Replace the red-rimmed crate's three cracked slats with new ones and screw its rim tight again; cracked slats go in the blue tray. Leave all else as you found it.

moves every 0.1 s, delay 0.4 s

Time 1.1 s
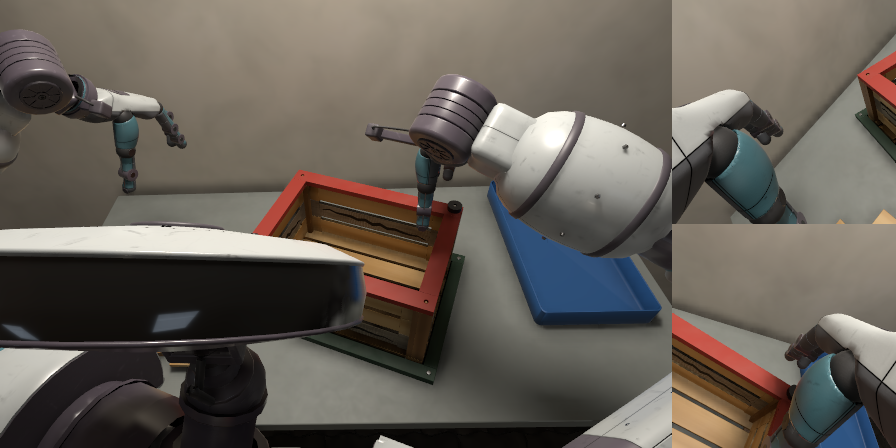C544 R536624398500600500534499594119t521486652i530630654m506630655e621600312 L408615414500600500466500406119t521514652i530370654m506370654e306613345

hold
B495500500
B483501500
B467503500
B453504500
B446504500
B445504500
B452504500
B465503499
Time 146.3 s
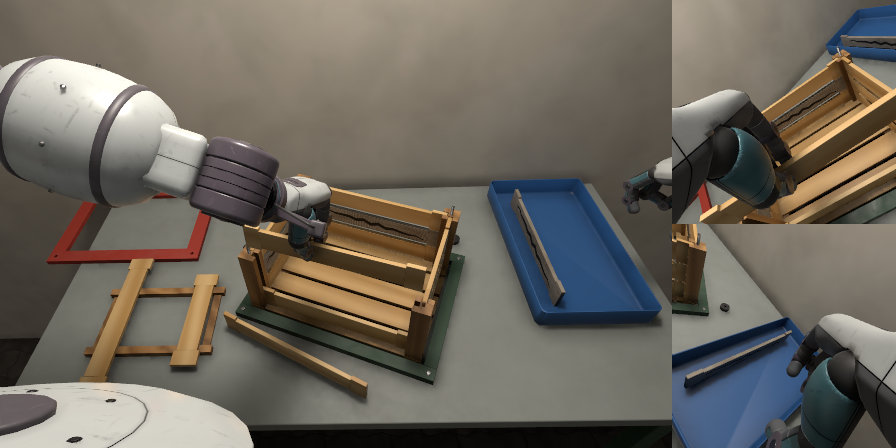C544 R636637392500600499450500587038t523518643i522598645m509554593e613605271 L482627371499600502464502407003t522453653i530430654m506431654e361545356

L499512499501500501500
L499510500501500501500e504509507
L500508499500500501500e501513509
L500506501e500514509
L500503502500499500500e501511507
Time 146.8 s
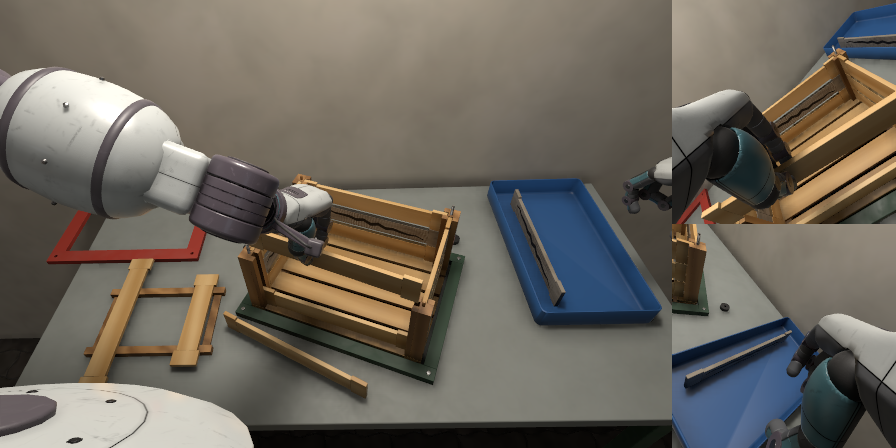C544 R636637392500600499450500587038t523518643i522598645m509554593e613605271 L482631371498600508460506409003t522453653i530430654m506430655e362545357

L501501502500498500500e502507505
L501501501m500506498
L502503499
L502505496
L501506497500501499500
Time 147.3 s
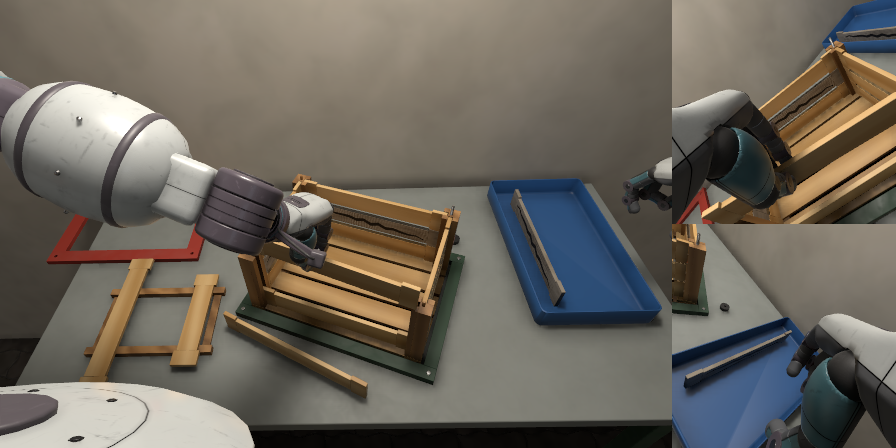C544 R636637393500600499450500587038t522518643i522598645m509554593e613605271 L482635372496600509460506408003t522453653i530430654m506430655e363550361

L500505499
L500503502500501499500
L500501503500501499500
L500500504500502499500
L500501503
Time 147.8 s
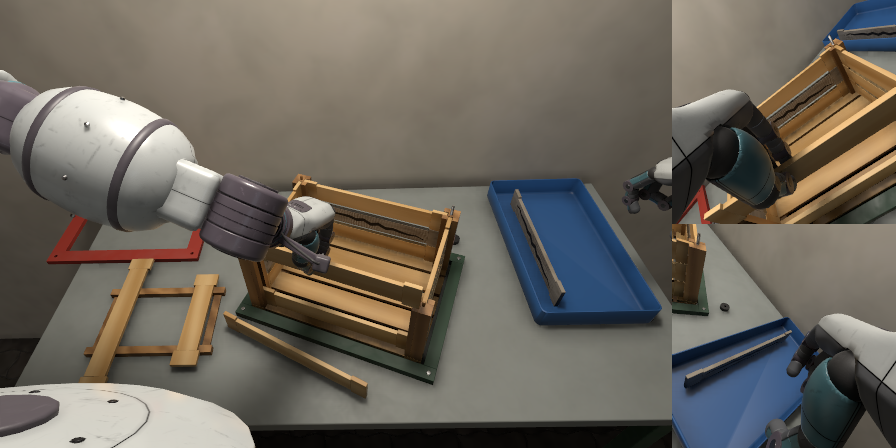C544 R637637392500600499450500587038t522518643i522598645m509554593e613605271 L483636371497600508461506408003t522453653i530430654m506430655e365551362

L500502502
L499503500499500499500
L499503499499499499500
L498504499
hold
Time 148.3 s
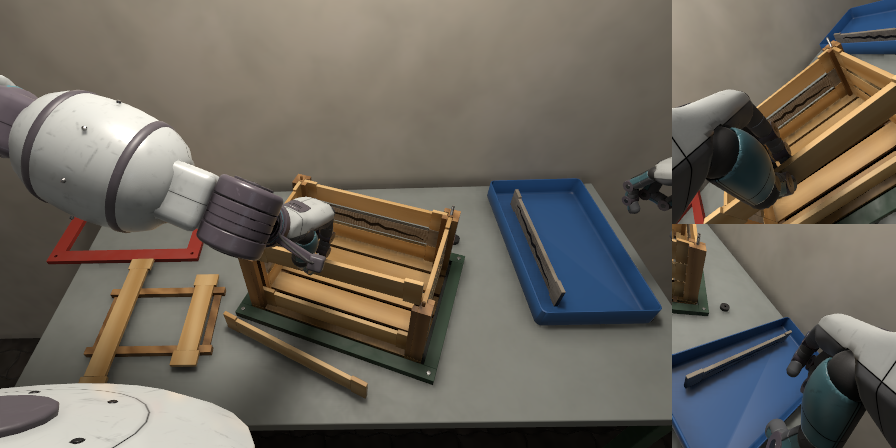C544 R636637392500600499450500587038t522518643i522598645m509554593e613605271 L483637372498600508459507409003t522453653i530430654m506431655e363553362

L500501499500500499500
hold
L500500500500500500500
hold
L500505500
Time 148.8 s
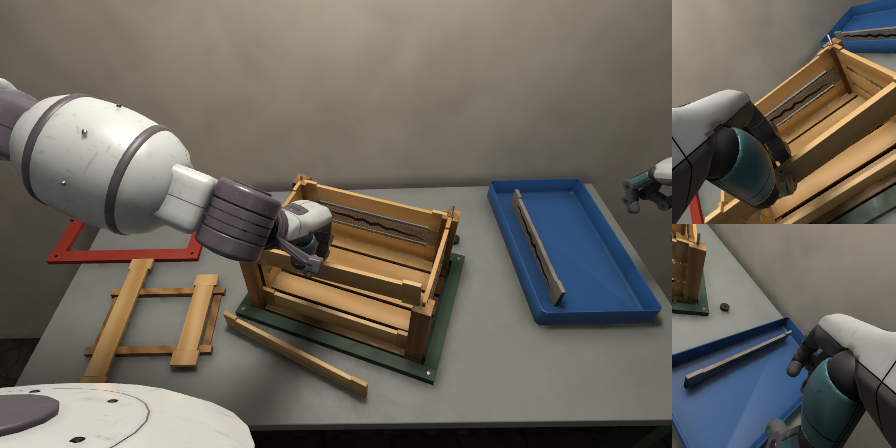C544 R636638393500600499450501587038t523518643i522598645m509554593e613605271 L482639372499600507460506409003t522453653i530430654m506431655e362554362

L500511499
L500520499
L500526499501500500500e507514511
L500531499501500501500e508516513
L499535500e507526516
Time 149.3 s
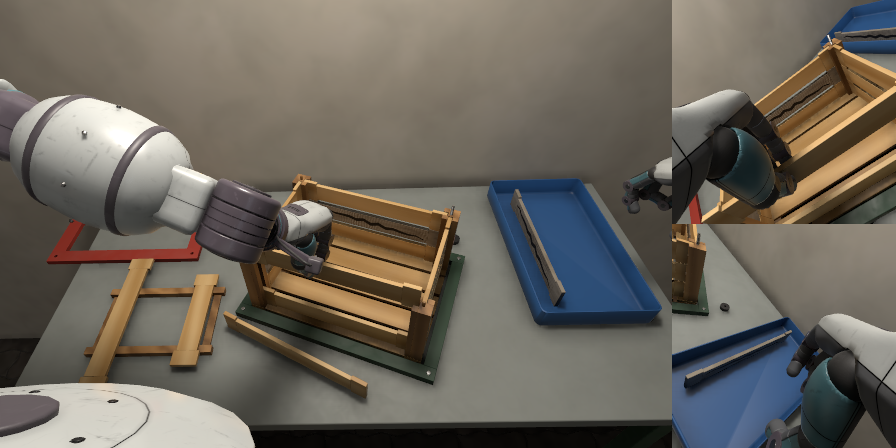C544 R636637392500600499450500587038t522518643i522598645m509554593e613605271 L483640372500600507460507408003t522453653i530430654m506431655e362554363

L499534500500500501500e504532517
L500526501501500500500t502488496i499507497m500503498e503528514
L500517499m500501499
L500510499t501507503i500497502m500498502
L500505499t501503503i500501502m500501502
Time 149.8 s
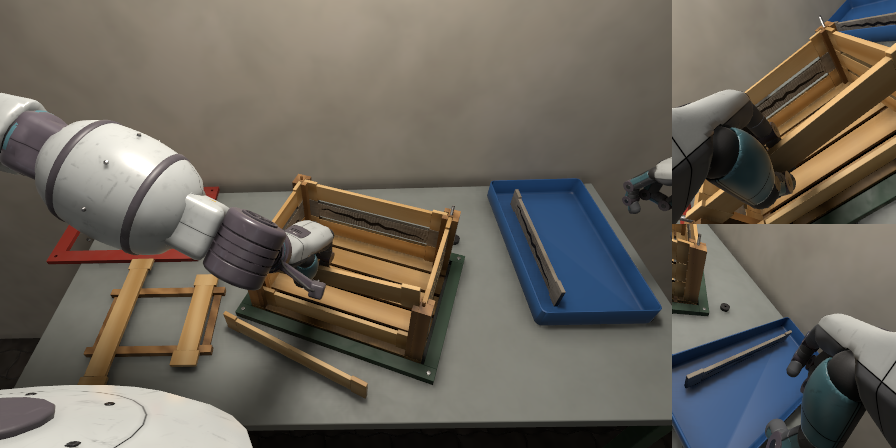C544 R637637392500600499450500587038t523518643i522598645m509554593e613605271 L482652372499600508460507408000t521448651i530434653m506433654e366561368

Lt501501502
Lt500498499i500502499m500501499
Lt501490497i500507497m500503498
Lt502484495i500511496m500505498
Lt501488496i500509497m500504499
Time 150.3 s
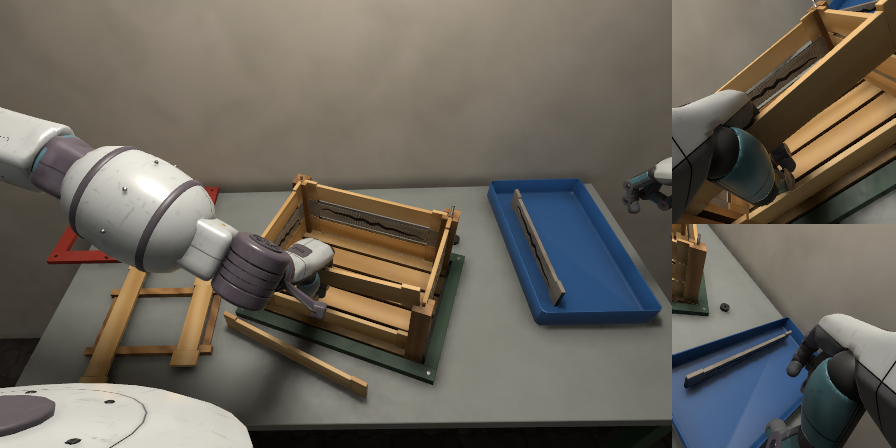C544 R636637392500600499450500587038t523518643i522598645m509554593e613605271 L482661372499600509460508409000t521449652i530432654m506434654e367570372

Lt500497499i500504499m500500501
Lt500500499i500501499m500498500
L500499500t500506500i500495500m500492501
L500497500t500513500i500488500m500487500
L500495500t500516501i500486501m500485501
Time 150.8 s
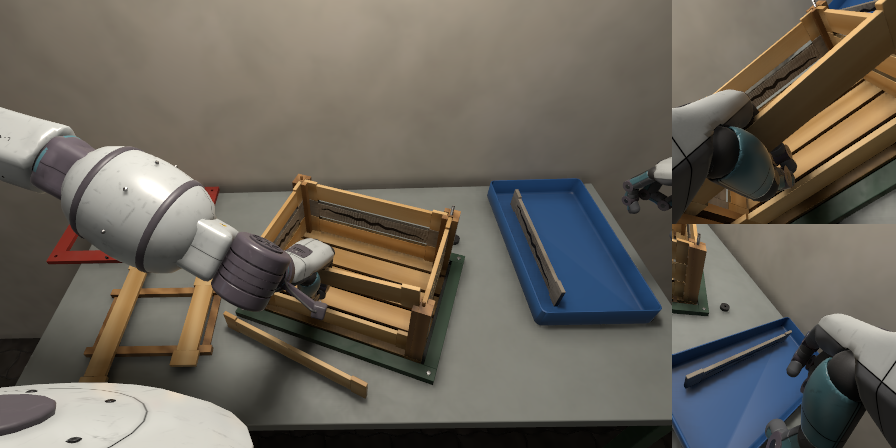C544 R636637392500600499450500587038t522518643i522598645m509554593e613605271 L482661372499600509460508409000t521447653i530434655m506437653e367570372

L501493500i500489500
L502490499499500499500t500506500i499496500
L504486499499500498500m500498500
L505482499499500497500
L506481498498500496500
L506482498497500496500
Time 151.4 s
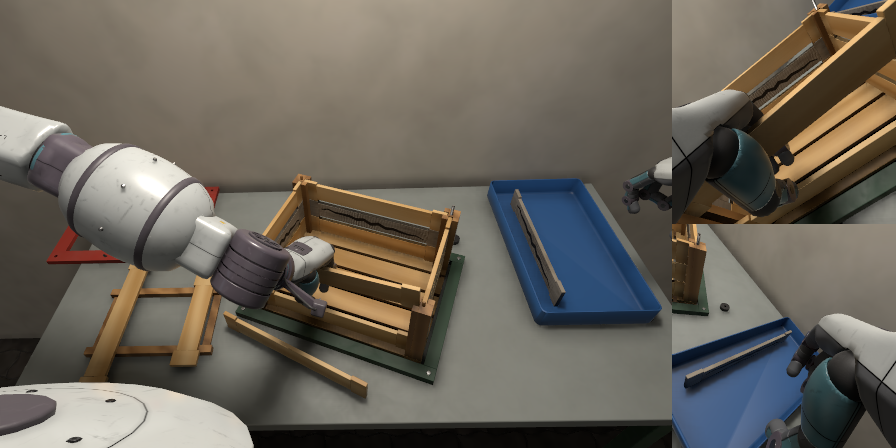C544 R636637392500600499450500587038t523518643i522598645m509554593e613605271 L482659372499600509460508409022t521463653i530421655m506422655e367568371

L506482498498500496500
L506481498498501497500e494497496
L506482498498501497500
L505485499498500497500
L503490499
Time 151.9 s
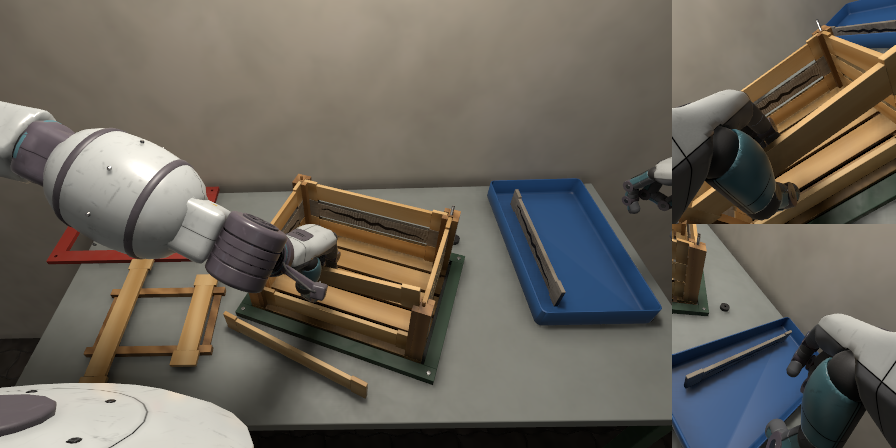C544 R636637392500600499450500587038t523518643i522598645m509554593e613605271 L485650371504600506461507408024t521465653i529420655m506420655e364565369

L502495499499500499500
hold
hold
hold
Lt500498501i500504500m500504500
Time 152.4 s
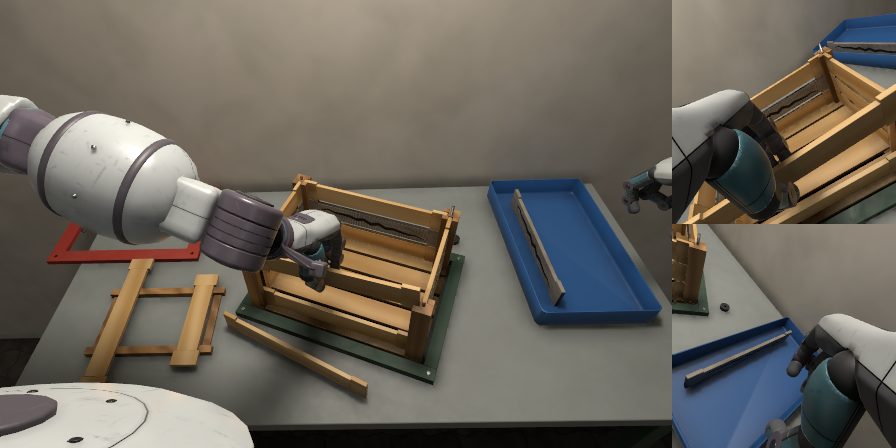C544 R636637392500600499450500587038t522518643i522598645m509554593e613605271 L488643370509600503461506408024t521465653i529420655m506420655e362563367

Lt500496501i500506500m500505500
Lt500495500i500506500m500505500
Lt500494500i500506500m500506500
Lt500494500i500506500m500505500
Lt500495500i500506500m500506500
Lt500494500i500501500m500506500
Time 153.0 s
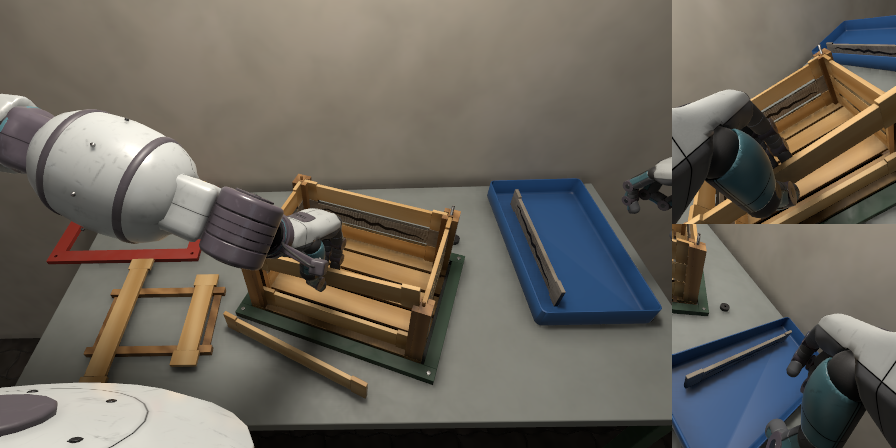C544 R636637392500600499450500587038t522518643i522598645m509554593e613605271 L488642369510600502460506408020t521463654i529423655m506423655e362563367

Lt500494500i500500499m500506500
Lt500496499i500506498m500502499
L500498499501500502500t501487495i500513496m500505497
L500497499501500503500t503478491i500519494m501508495
L501495499501500503500t503474489i499520492m501509495
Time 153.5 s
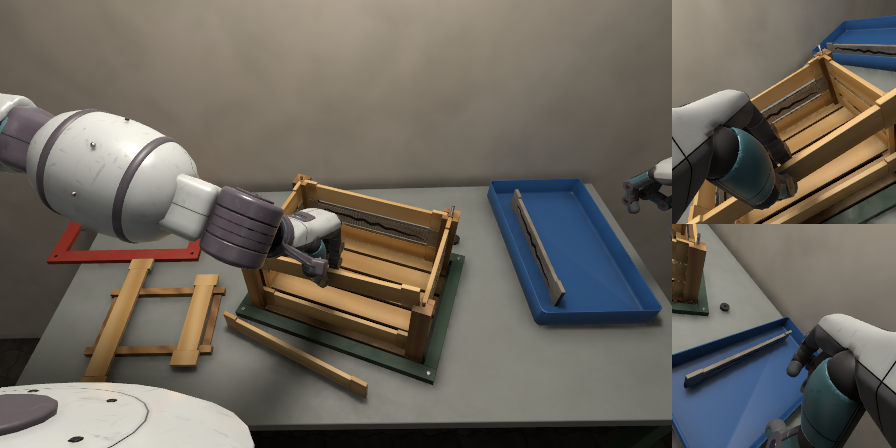C544 R636638393500600499450501587038t523518643i522598645m509554593e613605271 L488642370510600502461506408006t521455654i529429656m506430655e362563367

L501495499501500503500m501509495
L501495500501500503500
L501496500501500503500m500509496
L501496500501500503500t503474490
L501497499501500503500
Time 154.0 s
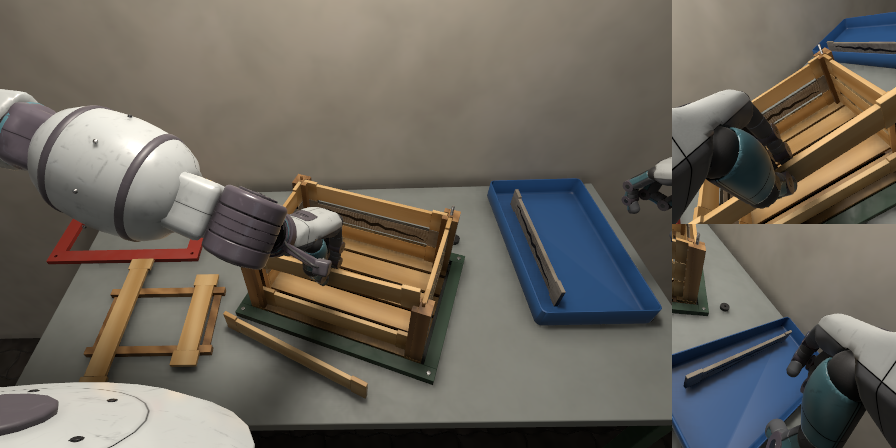C544 R637638393500600499450501587038t522518643i522598645m509554593e613605271 L488641369507600504460506408002t522454653i530431655m506431655e364561367

hold
L500499500
hold
hold
L499502500500500499500
